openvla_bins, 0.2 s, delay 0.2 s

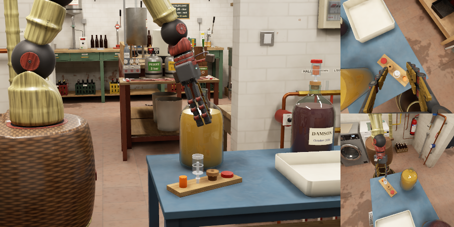R 109 9 1395, 35 93 11, -28 22 -93, 58. Camera 527, -1 -98 -20

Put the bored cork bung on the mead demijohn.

136 143 142 132 112 150 112
